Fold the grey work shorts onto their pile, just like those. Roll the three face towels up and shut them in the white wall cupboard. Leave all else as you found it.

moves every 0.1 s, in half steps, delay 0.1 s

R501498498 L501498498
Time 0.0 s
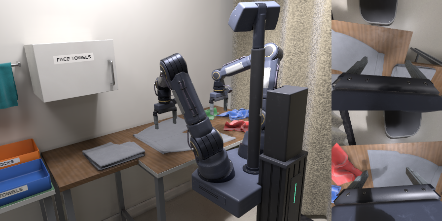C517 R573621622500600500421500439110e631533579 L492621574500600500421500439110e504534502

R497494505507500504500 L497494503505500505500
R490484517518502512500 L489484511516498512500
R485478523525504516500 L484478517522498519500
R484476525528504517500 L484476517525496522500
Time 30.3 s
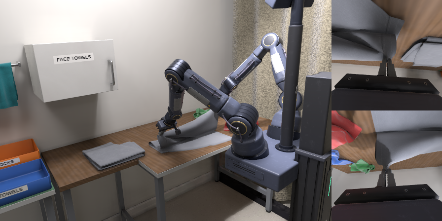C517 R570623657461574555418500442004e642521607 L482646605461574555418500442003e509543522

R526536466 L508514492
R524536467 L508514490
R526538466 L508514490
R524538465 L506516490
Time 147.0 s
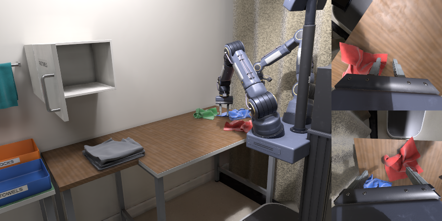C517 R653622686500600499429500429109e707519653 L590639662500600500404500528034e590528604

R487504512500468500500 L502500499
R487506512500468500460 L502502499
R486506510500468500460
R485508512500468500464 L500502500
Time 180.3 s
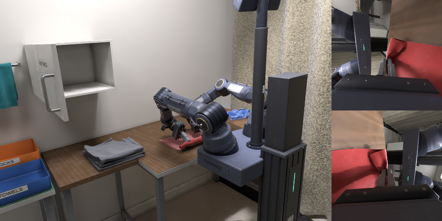C517 R557657622554540426524409467004e586587646 L524657599553541426476591533005e492583581

hold
R501510502510500508500 L499508502510500506500
R499518504518500514500 L497516505518500512500
R496516507518500514500 L494516508518500514500
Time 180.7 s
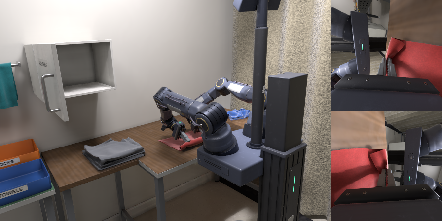C517 R556659623552547429528412462004e587584646 L524659599552547429472588538005e492581580

R492510510513500509500 L491510513513500509500
R488506516510500506500 L486506518510500506500
R483504521507500504500 L485504521507500504500
R483506521505500505500 L485506521507500504500
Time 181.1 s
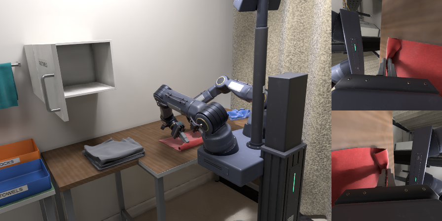C517 R554660626549555433532417455004e586583646 L521660603549555433468583545005e492580580

R485508521508500506500 L485508521508500506500
R487510520510500508500 L486512518508500508500
R488514518510500508500 L486514518510500508500
R488520516513500509500 L488518516513500509500
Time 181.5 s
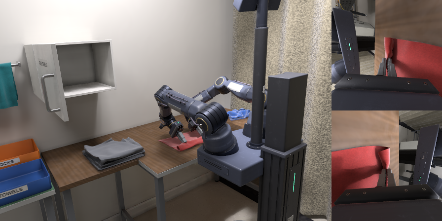C517 R551663631547561436536421451004e585584645 L518663607546561436464579549005e493581581

R489520513513500509500 L490520515515500508500
R494510508510500506500 L495512505510500506500
R499504502505500503500
L499500498501500502500
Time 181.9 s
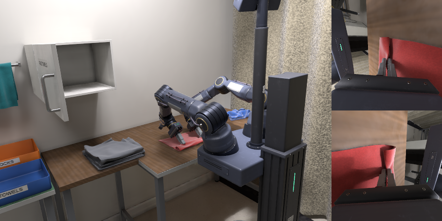C517 R549666633544567440539426446004e585583645 L517666609544567440461574555005e493580581

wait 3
R501500498
hold
R503500497
hold
hold
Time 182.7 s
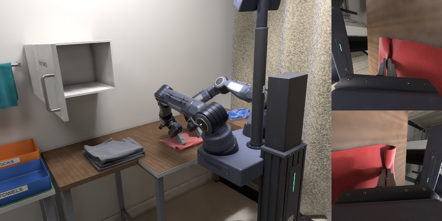C517 R549666632544567440539426446004e585583645 L517666609544567440461574554005e493580581

hold
R501494498500500500514 L503494497500500500514
R503490495 L505490495
L505490495
R500496500501500502500 L501494498
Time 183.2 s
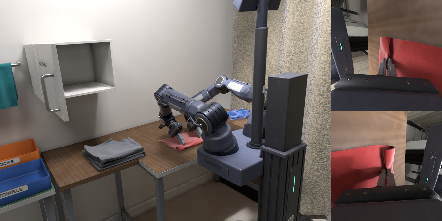C517 R549665632544567440539425446004e585582645 L517665609544567440461574554005e493578581

R490494515505500505500 L489494513505500505500
R479490529510500508500 L479492529510500508500
R480484526518500512500 L480486526518500512500
R489480513521500515500 L489480513521500515500
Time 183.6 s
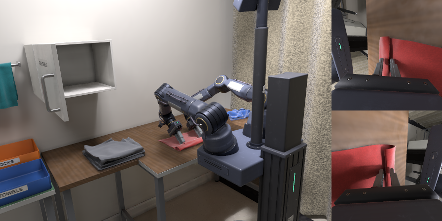C517 R546664636541571443542430442018e585579645 L514664613541571443458570558019e494576581

R497472505523500517500 L495470505524500518500
R497468505526500518500e537436500 L497466505526500518500
R497466505526500520500 L497468505526500518500
R497472503526500520518 L497472503526500518517
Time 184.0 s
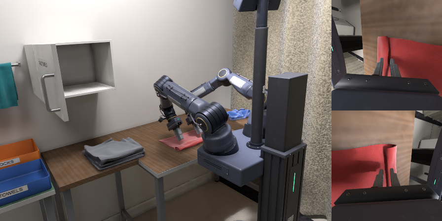C517 R545658638532584457550446432018e592566645 L513658614532584456451554568019e493561575

R500480500526500518500 L500480500526500518500
R503486495526500518500 L503484497526500518500
R508488490526500518500 L509488489526500518500
R514488482526500518500 L514490482526500520500
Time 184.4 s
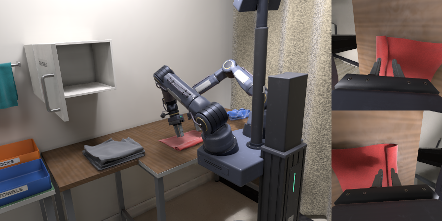C517 R545654638519594473556467424035e599553642 L513654614520594473445534576036e495548568

R518490474526500518500 L518492474526500520500
R523492469526500520500 L521492470526500518500
R526494466526500518500 L525494464526500518500
R525496464523500517500 L525496464525500516500
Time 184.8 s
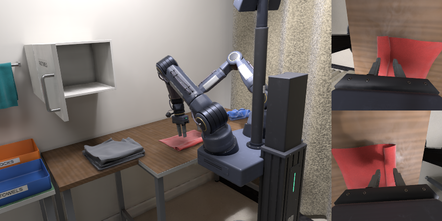C517 R549653633506599491559489420036e605541636 L517653609506599490442511580036e501536561

R518496474515500510500 L520496476515500510500
hold
hold
R500500500500500500500 L499500498500500500500
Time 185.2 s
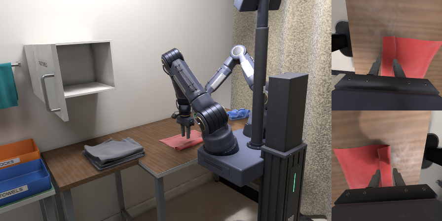C517 R552652629500600500559500419036e605536632 L520652605500600500441500581036e505532559

hold
hold
R504510493505500505497 L505510495505500505497
R507522488510500508500 L508522490510500508500
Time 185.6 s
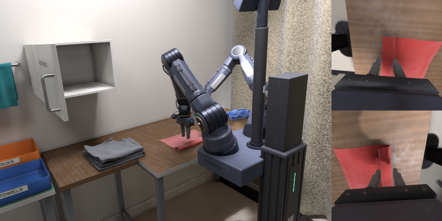C517 R552653629500600501559501419036e605536631 L520653605500600500441500581036e506532560

R509526487513500511500 L509528487515500508500e531496516
R506526490513500511500 L506526490515500508500e537496521
R505526495513500509497 L505526495513500509500e545500527
R501528496510500506500 L501526498510500508500e546504533
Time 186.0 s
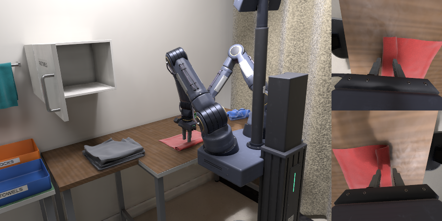C517 R553658627493599510558512420031e599534627 L521658603493599510441488580033e514531564

R499528498 L499528498
R500528500 L500528500
R499528502 L499530502
R497528503 L497528505
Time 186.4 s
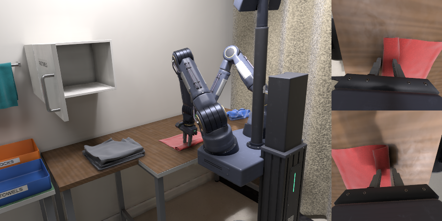C517 R553665627491599513558515420031e592537626 L521664603491599513442484580033e519534570

R499518502 L499518502
hold
hold
hold
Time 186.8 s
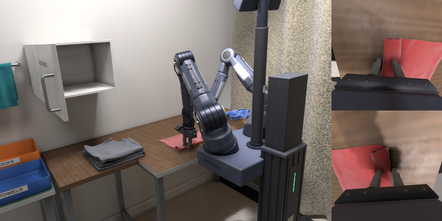C517 R553668627491599513558516420031e590538626 L521668604491599513442484580033e520535572

L499500498
R501502498 L499502498
hold
R501502498500500500497 L501502498500500500497
R502500499503500503500 L501500498503500503500
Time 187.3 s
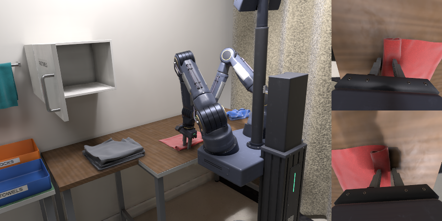C517 R553668627491599513558516420031e590538626 L521668604491599513442484580033e521535573

R502500499505500505500 L501500498505500505500
R501500498510500506500 L501502498508500506500
R501502498512500507497 L501502498510500508497
R503502497515500508500 L501502498513500511500
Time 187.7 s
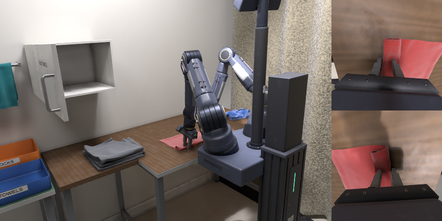C517 R553668628486597519557524421025e585536620 L520668604487597519443477579027e537535576

R503502497516500512497 L501502498516500512497
L500502500513500509500
R500502500504502505497 L500502500505500505497
hold
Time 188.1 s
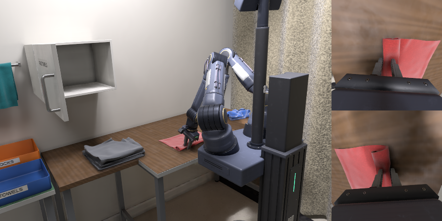C517 R553668627481595526555532423020e586538623 L521668604481595526444467576021e563541579

R500502500500500500497 L498504501500500500497
hold
R500500500500500500497 L499502498500500500497
hold
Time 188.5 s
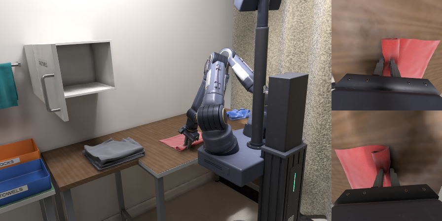C517 R553668627480595526555533423015e586538623 L521668604481595526444468576016e563541579

R499500498500500500497 L499502498500500500497
hold
R499502498500500500497 L499502498500500500497
hold
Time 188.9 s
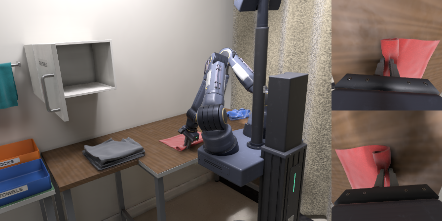C517 R553668627480595526555533423011e586538623 L520668604481594527444467576014e563541579

R500502500499500498497 L501502498500500500497
R502502499 L503502495498500499500
R506500498494500493497e481488468 L504504491490500494497
R501494502489500491500e478482458 L504500493485500490500
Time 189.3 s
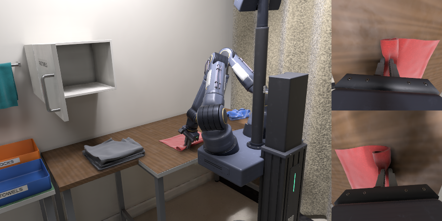C517 R554668627482595524556530423007e585537620 L521668604482595525444469577014e559540579

R493492504487500491500e516494506 L502496493482500488500
R497490503484500488500e553512556 L496488501484500488500
R504488499478500481500 L493482506480500487500
R503486497474500480500 L496480501474500482497
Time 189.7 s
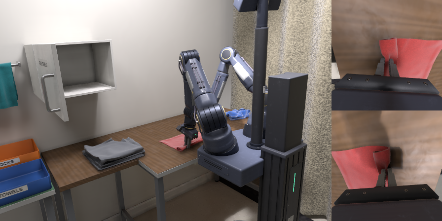C517 R553666628492599514558516420006e592537626 L521666604490599512442484580013e517535571

R501488496470500479500 L497482497471500479500
R501488498470500479500 L499486498471500477500
R502488499470498479500 L500488500471500477500
R502488499470498479500 L500488500471500479500
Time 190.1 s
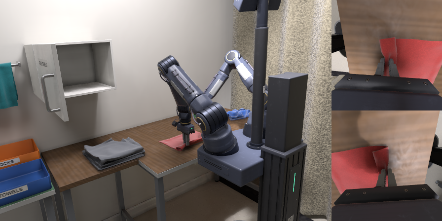C517 R553663628506600492558490419006e600545637 L520663604506600492441510581013e497543565

R500490500472500481500 L500490500471500479500
R498490501472500481500 L498490501470500479500
R499492502471500479500 L496492501470500479500
R499494504471500479500 L499494502472500481500
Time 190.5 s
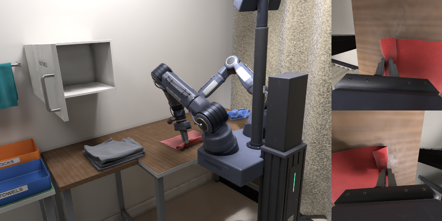C517 R552661628521594472555466424006e599554642 L520661605520594472445535576013e491552567

R497496505471500479500 L499496502472500481500
R497496505471500479500 L497496505471500479500
R495498505471500479500 L495496505471500479497
R495498505472500481500 L493498506472500481500
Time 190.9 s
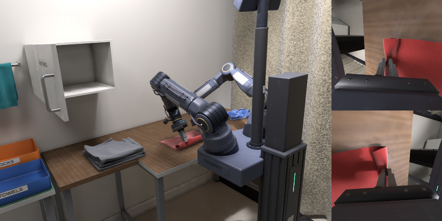C517 R551661630534582454548443434006e594566645 L519660606534582454452557566010e489564572

R493498506472500481500 L494500508472500481500
R492500508472500481500 L492500508472500481500
R491502513474500480500 L491500511474500482500
R492504515479500483500 L489504513477500485497
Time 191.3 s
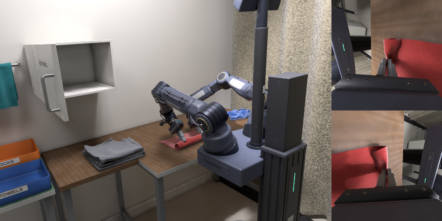C517 R549661632544566439539425447005e586580645 L517660608544566439461575554006e491578579

R490508517487500489500 L488510516485500492500
R486516518497500497500 L486516518
R486522518507500504500 L486522518507500504500
R490522515513500509497 L490522515513500509500
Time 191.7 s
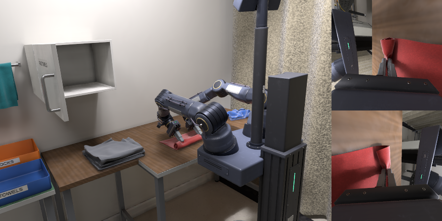C517 R546664636546561436536421450005e581589643 L514664612546562436464579550005e494587582

R496512507 L493512506508500508507
L498504501503500503500
hold
L501500498
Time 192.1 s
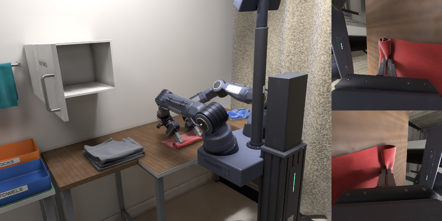C517 R546665637545565439538424447004e581588643 L513666614544565439461576553005e494586582

hold
R502500499502500499507
hold
R501498498
R501498498
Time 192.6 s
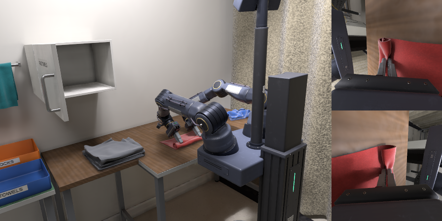C517 R546666637545565439538424447004e581588643 L513666614544566439461576553005e494586582

R501498498501500502515 L501498498500500500514
R503494495 L503494495
R506488492 L506488492
R506488492 L507488494
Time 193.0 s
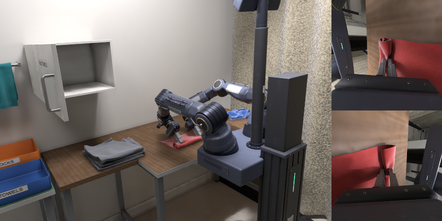C517 R546664637544566439539425447019e582586644 L514665613544565439461576553018e493585582

R503494497501500502500 L501492498
R491494513504500505500 L491494513505502503500
R479492529510500508500 L479492529510502508500
R478486527515500510500 L481486528516500512500
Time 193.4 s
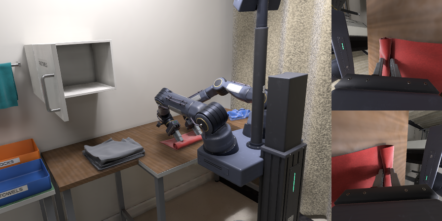C517 R544663639542569441541428444019e582585643 L512663616542569441460573556019e494584582

R487480514520500513500 L488482516521500515500
R495472505523500517500 L495472505525500516500
R497466505526500518516 L497466503526500518516
R497468505526500520500 L497468505526500518500
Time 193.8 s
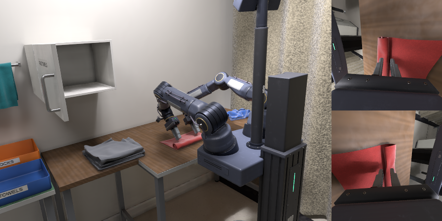C517 R542658642534581453548442434019e586573644 L510658618534581453452558566019e492571578

R497472503526500520500 L497472505528500519500
R501480502526500520500 L499480502528500517500
R501486498526500518500 L501486498526500518500
R506490492528500517500 L506490492526500520500
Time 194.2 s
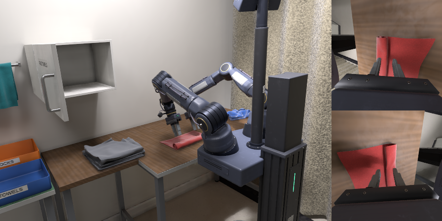C517 R542654642522593469555462425035e594559642 L509654619522593469446538575035e492557571

R510492485528500519500e538444486 L510490485526500520500
R517492479526500520500 L517492477526500520500
R522492473526500520500 L519494472526500518500e513446463
R523494469526500518500 L523494469526500518500e518448466
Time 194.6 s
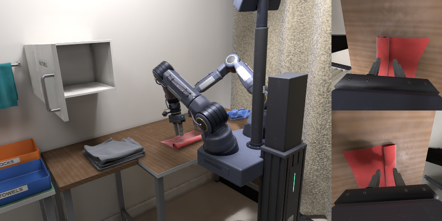C517 R545653639509599488558485420035e601546638 L512653615508599487442515580035e495544564

R522496467526500518500 L524496467526500518500
R518498474518500512500 L518496476518500512500
L509498489
hold
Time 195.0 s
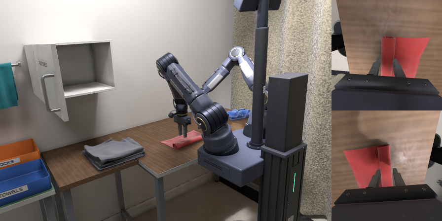C517 R548652634500600501559501419035e604538633 L516652610500600500441500581035e499537559

L500500500500500500500
hold
R501498498501500502497 L501498496502500499497
R505506495505500505500 L504508493505500503500
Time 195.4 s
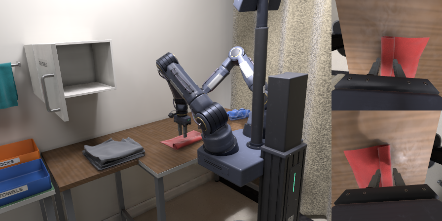C517 R548653634499600500559501419035e604538633 L516652611500600500441500581035e499537559

R508518492510500508500 L507518488511498509500
R508526492515500510500 L509526489516498512500
R506526492515498510500 L508526492517498510500
R503526495513498509500 L505526495513498509500
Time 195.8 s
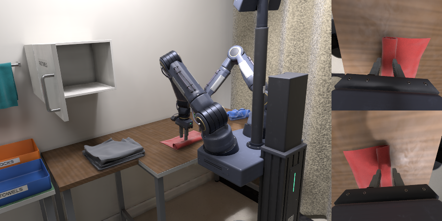C517 R549657633493599509559512420032e600536629 L517657609493599510441488580032e505534562

R501526498508500508500 L503526497510498508500
R500528500505500505500 L502528499
R500528500 L500528500
R496530501 L496530501
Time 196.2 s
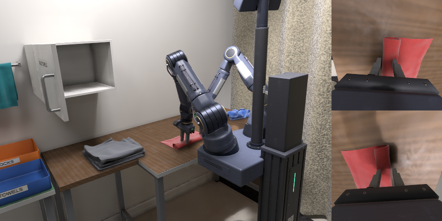C517 R549663633490599513559517421032e594537628 L517663609490599514441483579032e511535567

R495528504 L495530504
R499520502 L499520504
R501508502 L500508500
hold
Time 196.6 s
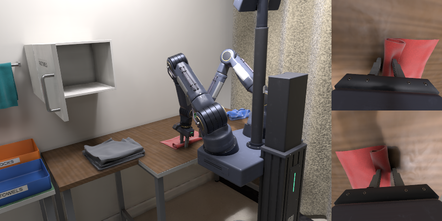C517 R548667633489599514559517421032e591540628 L517667609490598514441483579033e512538571

L499500498
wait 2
L500502500
R502502499
R502502499500500500496 L501502498500500500496
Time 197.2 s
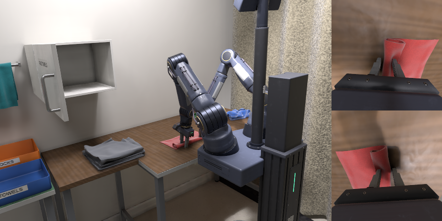C517 R548667633489598514559517421032e591540628 L516668610490598514441483579032e512538571

R502502499502500501500 L501500498502500501500
R502500499507500504500 L501502498507500504500
R500500500513500509500 L501502498513500511500
R503502497518500512496 L523522485514498505500
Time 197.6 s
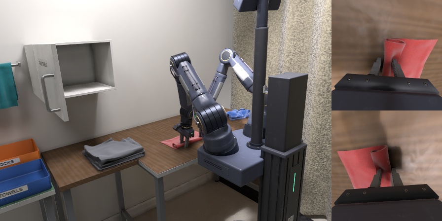C517 R548667634486597518558523422028e586538623 L516668610486597519441476577029e522536574

R503500497513500511500 L506500492511500509496
R503502497505500505496 L501496498506502507496
L495498505504500505500
R499502498502500499496 L496502501501500502496
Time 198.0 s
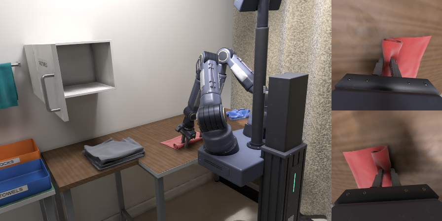C517 R548667634481595524557531424021e582537618 L517668609482595525443469576021e552539580

L498502501
R501502498500500500496 L499502498500500500496
hold
R501502498499500498496 L501502498500500500496
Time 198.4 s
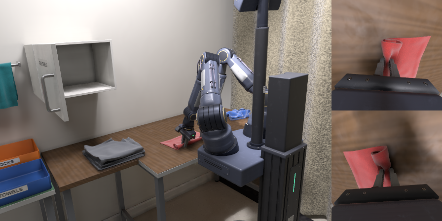C517 R548667634481595525557531424016e583537618 L517668610482595525443469576015e553539580

hold
R501502498500500500496 L499502498500500500497
hold
L499502498500500500497
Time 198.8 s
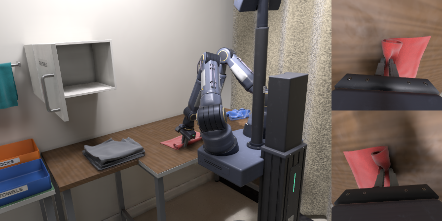C517 R548667633481595525557531424013e583537618 L517668610482595525443469576012e553539580

hold
R502504499498500499497
R506502498495502495497e496500495 L503506495495500497500e424486494
R505498496492500492497 L503500495490500494500e342472475
